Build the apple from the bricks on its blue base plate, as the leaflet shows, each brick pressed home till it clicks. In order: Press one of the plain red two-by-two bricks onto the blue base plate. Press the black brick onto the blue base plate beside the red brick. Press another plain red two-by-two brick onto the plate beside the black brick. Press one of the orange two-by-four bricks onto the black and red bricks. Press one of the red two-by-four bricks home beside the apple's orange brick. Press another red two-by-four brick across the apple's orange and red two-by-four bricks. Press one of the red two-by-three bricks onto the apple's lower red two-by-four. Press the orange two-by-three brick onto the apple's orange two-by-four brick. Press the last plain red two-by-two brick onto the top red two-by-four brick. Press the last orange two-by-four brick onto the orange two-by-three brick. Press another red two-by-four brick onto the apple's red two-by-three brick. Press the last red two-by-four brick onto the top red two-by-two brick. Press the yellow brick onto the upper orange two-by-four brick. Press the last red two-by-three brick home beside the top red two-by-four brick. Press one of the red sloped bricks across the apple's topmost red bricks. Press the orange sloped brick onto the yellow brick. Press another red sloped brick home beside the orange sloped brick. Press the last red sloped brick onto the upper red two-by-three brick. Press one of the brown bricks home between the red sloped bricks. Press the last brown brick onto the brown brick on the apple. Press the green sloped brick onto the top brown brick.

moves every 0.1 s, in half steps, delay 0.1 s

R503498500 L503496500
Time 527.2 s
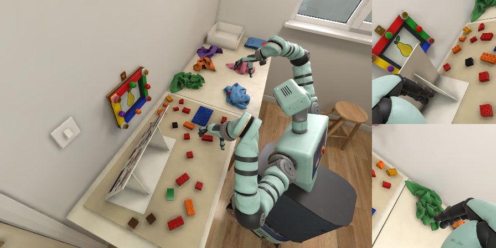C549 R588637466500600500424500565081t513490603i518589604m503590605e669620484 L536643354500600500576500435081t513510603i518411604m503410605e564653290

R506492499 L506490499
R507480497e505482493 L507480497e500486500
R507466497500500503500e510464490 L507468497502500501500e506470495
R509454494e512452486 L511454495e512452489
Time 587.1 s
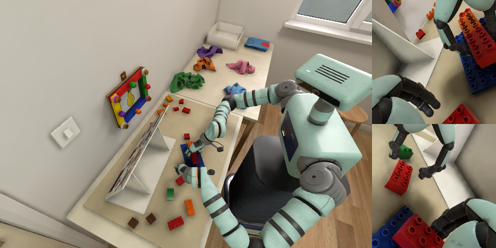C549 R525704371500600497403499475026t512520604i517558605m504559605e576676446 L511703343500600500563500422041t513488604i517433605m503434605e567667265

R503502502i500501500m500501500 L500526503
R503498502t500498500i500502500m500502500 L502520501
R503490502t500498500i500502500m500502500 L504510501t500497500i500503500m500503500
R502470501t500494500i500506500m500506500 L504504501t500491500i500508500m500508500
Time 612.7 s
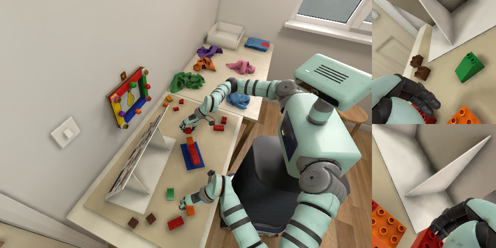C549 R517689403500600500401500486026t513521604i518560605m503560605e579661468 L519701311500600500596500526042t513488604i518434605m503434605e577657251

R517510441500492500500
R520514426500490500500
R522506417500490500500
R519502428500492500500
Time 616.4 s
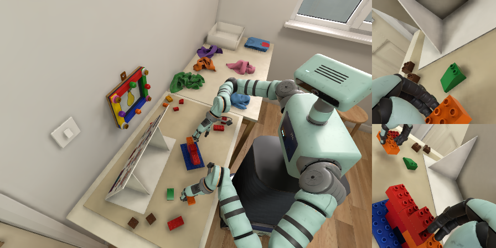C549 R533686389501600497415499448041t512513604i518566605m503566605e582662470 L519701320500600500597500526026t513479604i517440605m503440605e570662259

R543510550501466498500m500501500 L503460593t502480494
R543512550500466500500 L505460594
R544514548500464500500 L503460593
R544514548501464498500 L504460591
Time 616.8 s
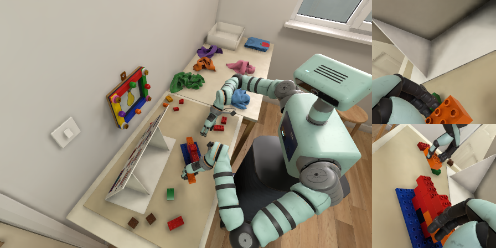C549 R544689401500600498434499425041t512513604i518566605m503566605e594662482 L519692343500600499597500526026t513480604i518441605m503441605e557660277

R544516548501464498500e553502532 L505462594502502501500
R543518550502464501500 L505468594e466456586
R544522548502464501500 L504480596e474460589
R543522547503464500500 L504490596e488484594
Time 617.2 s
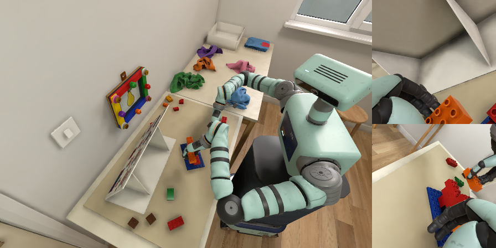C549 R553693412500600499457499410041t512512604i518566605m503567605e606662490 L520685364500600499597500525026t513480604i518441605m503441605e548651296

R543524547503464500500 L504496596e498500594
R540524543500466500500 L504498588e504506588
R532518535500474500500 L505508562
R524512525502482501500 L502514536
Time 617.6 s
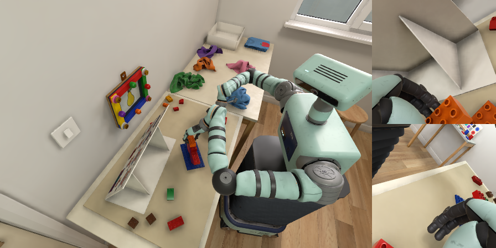C549 R562698422500600500480500402041t512512604i518566605m503567605e618661495 L520684383500600499597500525026t513480604i518441605m503441605e546648317

R513504509502490501500 L501510513503502500500
R504500501501496498500
R501498498
hold
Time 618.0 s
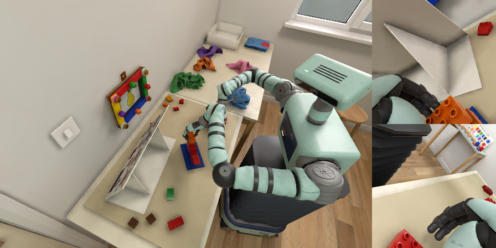C549 R566701426499600499492499400041t512512604i518566605m503567605e621660496 L520686391501600500597500524026t513480604i518441605m503441605e547651322

hold
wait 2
L502496494
hold
hold
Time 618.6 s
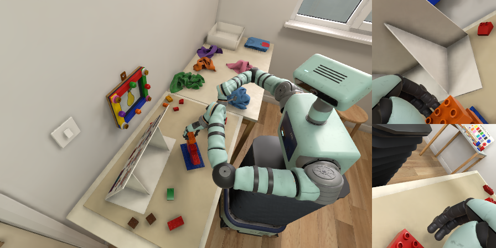C549 R566701426500600500492500400041t512512604i518566605m503567605e620660496 L520686390500600500597500524026t513480604i518441605m503441605e547651321

hold
L502504497502498504500
L502514497504496505500
L502518497
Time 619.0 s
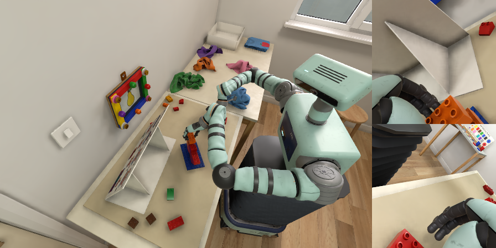C549 R566701426500600500492500400041t512512604i518566605m503567605e620660496 L520687390499600501597501525026t513480604i518441605m503441605e547651321

L502520497
L502516497
L502512497
L502510497
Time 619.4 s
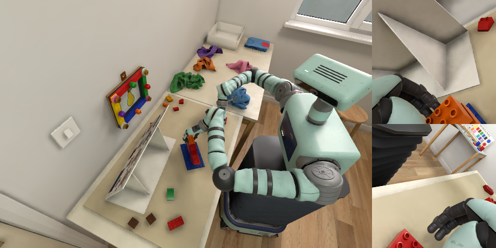C549 R566701426500600500492500400041t512512604i518566605m503567605e620660496 L520692390498600502597501526026t513480604i518441605m503441605e548654320

L502508497
L502512497
L502516497
L502516497
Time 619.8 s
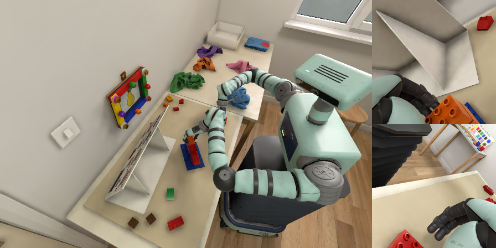C549 R566701426500600500492500400041t512512604i518566605m503567605e620660496 L520693390498600502597502526026t513480604i518441605m503441605e548655320

hold
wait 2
L504514498t503473491i499519494m501509498
L502518497t503471489i499520493m501510497
L502520497
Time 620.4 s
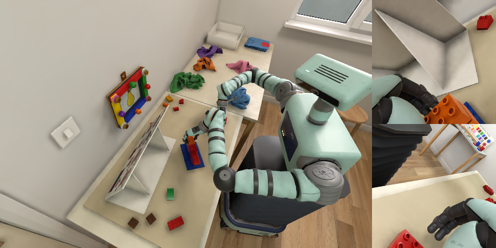C549 R566701426500600500492500400041t512512604i518566605m503567605e620660496 L520694390498600502597502526026t513479604i518441605m503441604e549656320

hold
L503516500
hold
hold
R498508499 L501510498t502477493i498515496m500507498
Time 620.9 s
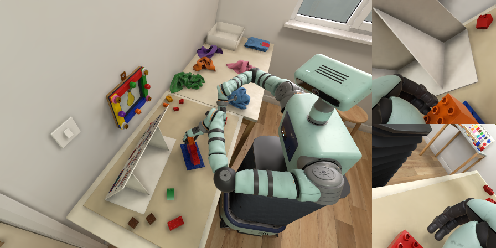C549 R566701426500600500492500400041t512512604i518566605m503567605e620660496 L520695390497600502597502526025t513479604i519442605m504441604e549657320

R500520497 L502504497t501492498i499505499m500503499
R500526497 L504502498t500501500i500499500m500499500
R501528498502498501500 L504502498t500501500i501499500m500499500
R502520497 L504498498t500501500i501498500m500498500
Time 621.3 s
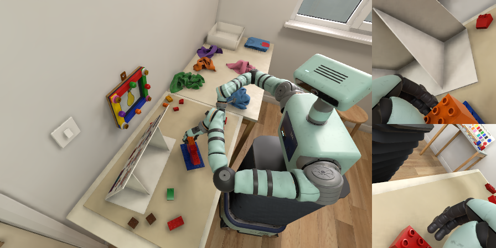C549 R565705426500600500492500400041t512512604i518566605m503567605e621663495 L520695390498600502597501526028t513481604i518441605m504440604e549656320

R504510498t500503500i500497500m500498500 L504490498t500502500i500498500m500498500
R504506498t500509500i500492500m500492500 L504468498t500506500i500494500m500494500
Rt500512500i500488500m500488500 L503450495500502500500t500507500
Rt500508500i500492500m500491500 L499452480500508500500t500505500i499496500
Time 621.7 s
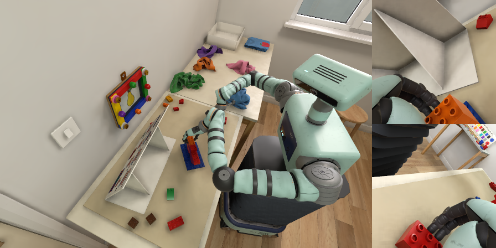C549 R566709426500600500493500400037t512515604i518564605m503565605e621665495 L520692390498600502597501526033t513483604i519437605m503437605e548655320

R500494497500502500500t501505499i500497499m500500499 L495466462500514500500t500502500i499499500m500499500
R494478488500506500500t502514497i500494498m501499499 L491480437500524500500e502518428
R487460476500512500500t502522493i499489496m501497498 L489492419500532500500
R477456457500524500500t502520494m500495498 L488498413500536500500
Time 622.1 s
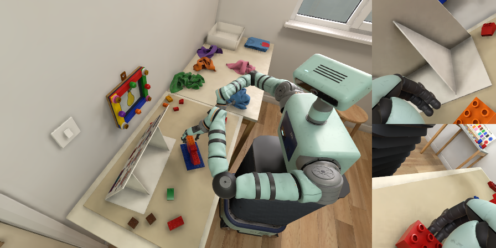C549 R565707425500600500491500400028t513519605i518559605m503560605e620664495 L519685382498600502599501514042t513488604i518434605m503433605e547653310

R465460441500532500500t502521494i499485496m500492498 L488502413498536499500
R462462436500536500500t502519494i500484496 L488504413498536499500
R462464436499538502500e437512468 L488504413498536499500
R462466436499538502500t502520494e436512462 L487506410498536499500
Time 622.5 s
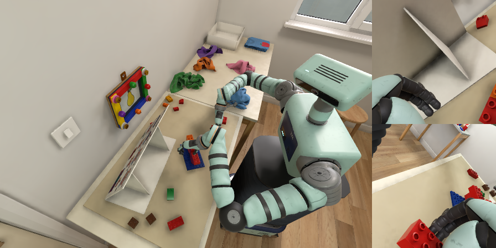C549 R558699414500600500469501405026t513521604i517559605m503560605e610663491 L516685363499600502599501487042t513488604i518434605m503434605e552658287

R462468436500536500500e432506457 L487508410498536499500
R462468436500536500500e431502452 L488510413499536502500
R462472436499538502500 L488512413499536502500
R462474436499538502500 L488514413498536499500
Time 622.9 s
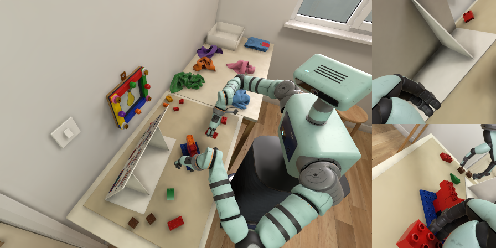C549 R549692400501600501444501417026t513520604i518559605m504560605e595665482 L512688343500600502592501460042t513488604i518434605m503434605e563659266

R462474436499538502500 L490516414498536499500
R462474439499538502500 L488518413499536502500
R462476439500536500500 L487518415499538502500e540502467
R462480439500536500500 L488520416498538499500e531506478
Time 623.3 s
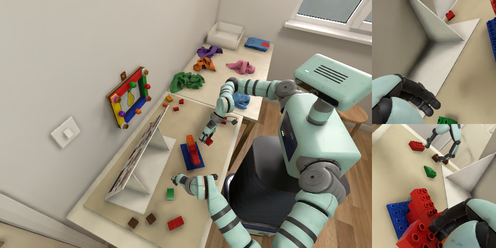C549 R540687386500600500422500437026t513520604i518559605m504560605e580662469 L509692324500600501577501437042t513488604i518434605m503434605e575657253

R462486439499538502500 L488522416500536500500
R462490439499538502500 L488524416499536502500
R466494444500534500500 L489524421497536500500
R476504458500526500500 L493518437497528500500
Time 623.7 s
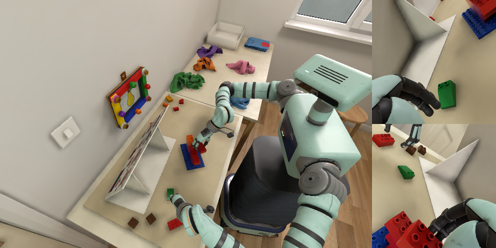C549 R532684374500600500409500458026t513520604i518559605m504560605e569658452 L507696307500600501560501420042t513488604i518434605m503434605e581658248

R486514475499518502500 L497512456499520502500
R494510491 L498504479
L501498496497504500500
hold
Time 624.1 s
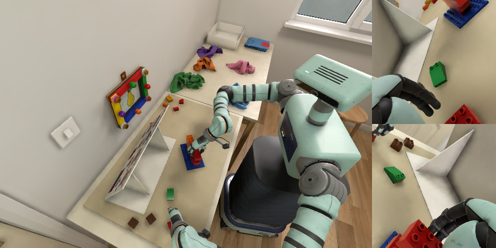C549 R526686365500600500403500475026t513520604i518559605m504560605e566657443 L505701294500600501543501410042t513488604i518434605m503434605e581659248

hold
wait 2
L502496504
L501496506
hold
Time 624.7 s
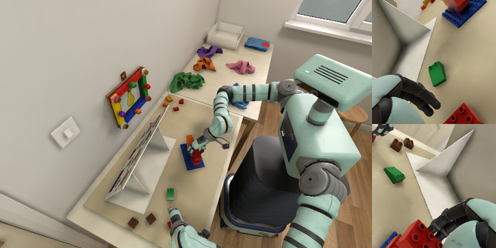C549 R526686365500600500403500475026t513520604i518559605m504560605e566657443 L504701294500600500542500409042t513488604i518434605m503434605e581659249

hold
hold
R503504502500502500500
R505514503
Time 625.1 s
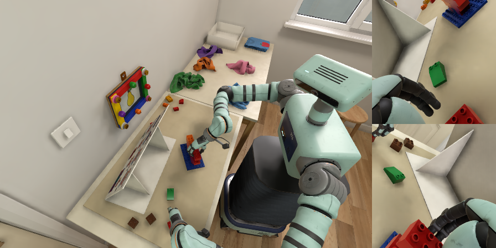C549 R526686365500600500403500475026t513520604i518559605m504560605e566657443 L504701294500600500542500409042t513488604i518434605m503434605e581659249

R505518503
R503520502
R502516501
R503512502
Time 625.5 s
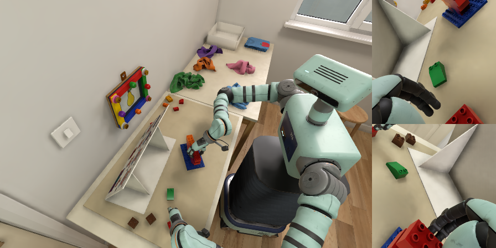C549 R526691365500600500403500476026t513520604i518559605m504560605e567660443 L504701294500600500542500409042t513488604i518434605m503434605e581659249

R503508502
R502504501
R502504501
R500506503 L502498501
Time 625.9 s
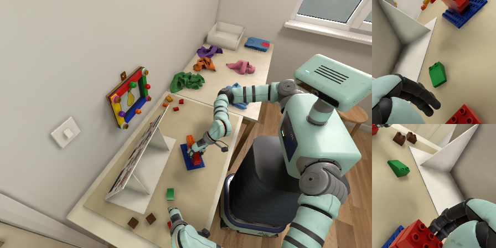C549 R526692366500600500403500476026t513520604i518559605m504560605e567661443 L504701294500600500542500409042t513488604i518434605m503434605e581659249

hold
R502506501
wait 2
R503510502t504528490i499482494m500491497
R503514502t504529489i499481494m500490497
R502518501
R500520503t503529488
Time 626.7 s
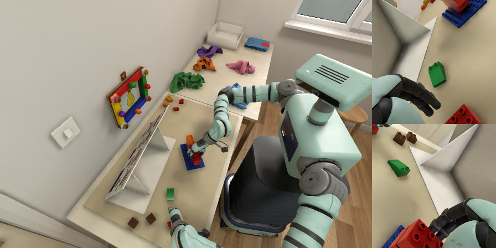C549 R526693366500600500403500476026t513521604i518558605m503559605e568662443 L505701294500600500542500409042t513488604i518434605m503434605e581659249

hold
hold
hold
R502508501t501516496i499490498m500495499
R502504501t500500501i500499500m500499500
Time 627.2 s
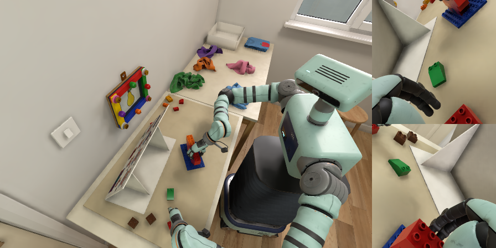C549 R526694365500600500403500475026t513521604i518558605m503559605e568662443 L505701294500600500542500409042t513488604i518434605m503434605e581659249

R500502503t500499500i500501500m500501500
Rt500499500i500502500m500502500
R503496502t500499499i500502500m500503500
R506488502t500499500i500503500m500503500
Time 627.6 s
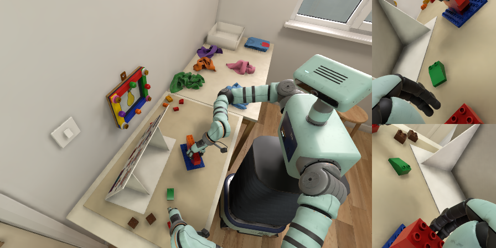C549 R526694366500600500403500475029t512518604i518559605m503560605e568662443 L504701294500600500542500409042t513488604i518434605m503434605e581659249

R504478501t500494500i500506500m500505500
R502470501t500497500i500502500m500501500
R500470500t500499500
R500474500
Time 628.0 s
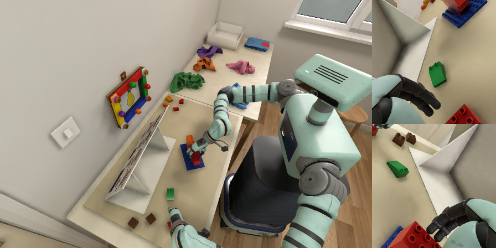C549 R526690366500600500403500476038t512514604i518565605m503565605e567660443 L504701294500600500542500409042t513488604i518434605m503434605e581659249

R500484500
hold
Ri499500500
Rt500503500i499497500m500498500
Rt500505500i500495500m500496500
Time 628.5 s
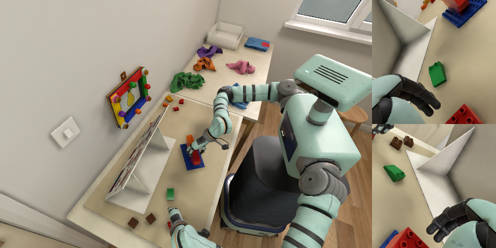C549 R526687365500600500403500476036t512515604i518564605m503563605e566658443 L504701294500600500542500409042t513488604i518434605m503434605e581659249

Ri500495500m500496500
Rt500504500i500495500m500496500
Rt500503500i500495500m500496500
Rt500503500i500495500m500496500
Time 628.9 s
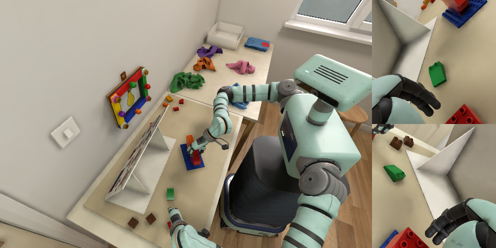C549 R526687365500600500403500476026t513520604i518558605m503559605e566658443 L504701294500600500542500409042t513488604i518434605m503434605e581659249

Rt500503500i500495500m500496500
Rt500503500i500495500m500496500
Rt500503500i500495500m500496500
Rt500503500i500495500m500496500
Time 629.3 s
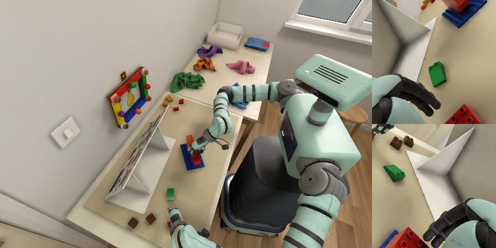C549 R526688365500600500403500476017t513523604i518552605m503554605e566658443 L504701294500600500542500409042t513488604i518434605m503434605e581659249

Rt500504500i500495500m500496500
Rt500504500i500495500m500496500
Rt500504500i500494500m500496500
Rt500504500i500495499m500496500
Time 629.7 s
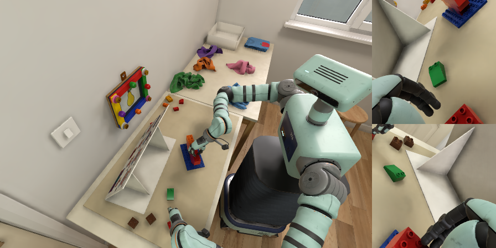C549 R526688365500600500403500476009t513527604i518547606m503550605e566658443 L504701294500600500542500409042t513488604i518434605m503434605e581659249

Rt500504500i500496499m500496500
Rt500504500m500495500
Rt500504500m500495500
Rt500504500
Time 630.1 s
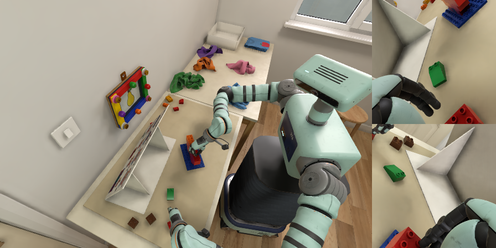C549 R526688365500600500403500476000t513531604i518542605m503544605e566658443 L504701294500600500542500409042t513488604i518434605m503434605e581659249

Rt500505500
R503502502t500502499
R503510502t501512495i499492497m500496498
R502512501t502515494i499489496m500495498
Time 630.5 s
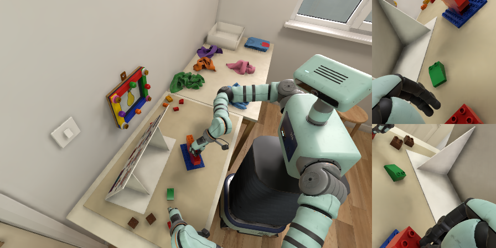C549 R526688365500600500403500476000t513534605i518543605m503542605e566659443 L504701294500600500542500409042t513488604i518434605m503434605e581659249

R502514501t502514495i499490496
Rt503523489i498484492m501494496
R499514502t505527485i496482490m501492495
Rt505525486
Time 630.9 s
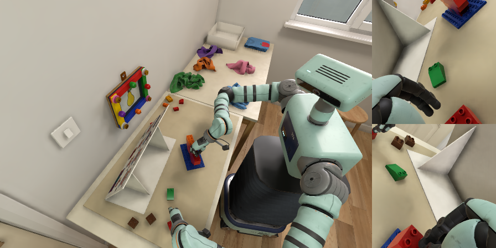C549 R527689365500600500403500475000t512538603i518540605m503539604e567659443 L505701294500600500542500409042t513488604i518434605m503434605e581659249

Rt505524486
Rt504520490i498486493m499494497
R500504500t503515493i498489495m499495498 L502498501
R500496500t502510496i498492497m499497499 L502508501
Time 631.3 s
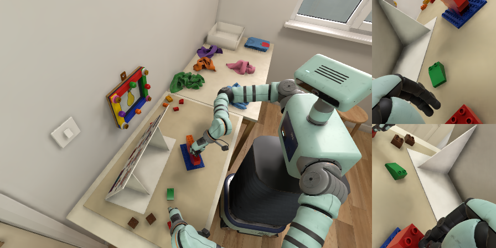C549 R526690365500600500403500476000t512539603i518539604m505539604e567660443 L504701295500600500542500409042t513488604i518434605m503434605e581659249

R501484506500502500500t503507497i500495498m500499500 L502518504
R496474519500506500500t502498500i501504501m499507501 L502524504
R491470537500510500500t502480502i501522503m499524503 L503526502
R483480566499518502500t502469502i500530502m499532502 L503520502
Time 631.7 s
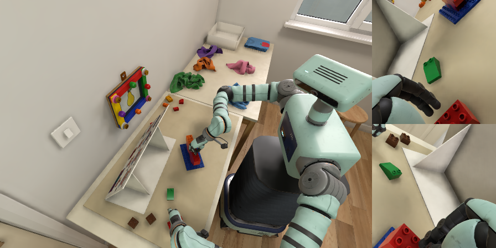C549 R525686368500600500402500479000t511537603i518541605m503542605e566658443 L504706295500600500542500409042t513488604i518434605m503434605e581662249

R474492589500524500500t501470501i500530500m501524500 L502512501t500497500i500503500m500502500
R468498600500528500500i500519497m501515498 L502506501t500491500i500508500m500507500
R466498603500530500500t500491499i500510497m501508498 Lt500488500i500512500m500511500
R469500603500530500500 Lt500492500i500508500m500508501
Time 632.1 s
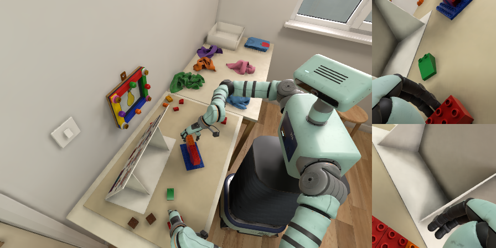C549 R518685387500600500400500497052t512507605i518571606m503571606e570656455 L504709295500600500542500409033t513484604i518439605m503437605e581664250

R469502603502530501500 L503492502t500495499i500503499m500499500
R469506603502528501500 L505476513500496500500t501486497i499507498m500500499
R467506602500528500500 L508460527500488500500t502478493i499512496m500504497
R469506603500530500500 L514458549500476500500t502480494
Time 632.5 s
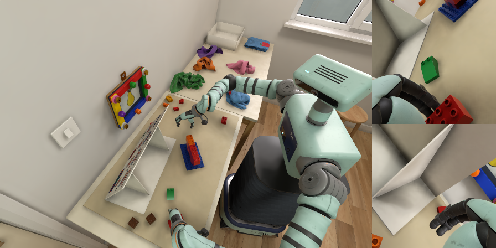C549 R512686407500600500401500517057t513505604i518574605m504575605e575655466 L504707296500600500544500410028t513481604i518441605m503439605e581663250

R470508601502530501500 L519462567500468500500t502479494i500515496m500508498
R470510601502528501500 L520464575502464501500t502480494
R468512600502528501500 L519464577502464501500
R467512602502530501500 L518468579500464500500
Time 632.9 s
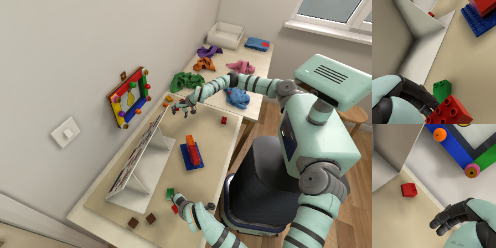C549 R505689430500600500408500538057t513505604i518574605m504575605e580654473 L508699309500600500563500422026t513479604i518441605m503440605e581658248

R468514600500530500500 L518470579501464498500e465506529
R468518600500528500500 L519470577501464498500
R468518600502528501500 L520470575503462500500
R470518599502528501500 L519470577502462501500
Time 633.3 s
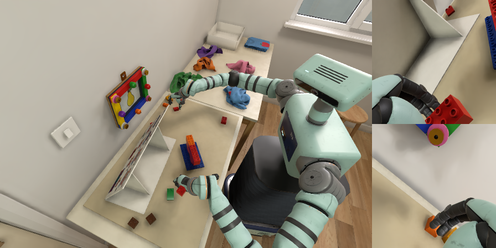C549 R496693455501600499420501560057t513505604i518574605m504575605e582654475 L512692328500600500583500445026t513480604i518441605m503440605e574658253

R469520596502528501500 L519468577500462500500
R469522596502528501500 L519468577501462498500
R470520591500526503500 L520470575501464498500
R475514573502522504500 L520476575500464500500
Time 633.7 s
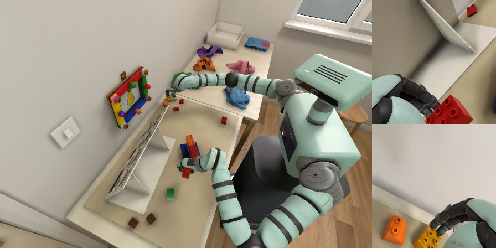C549 R489698477501600499435501576057t513505604i518574605m504575605e579654472 L516686345500600500596500471026t513480604i518441605m503440605e562657266

R486510551503516502500 L520484575500462500500
R494504525 L520492575502462501500
R499498504502502501500 L519498574502464501500
L519500574500464500500
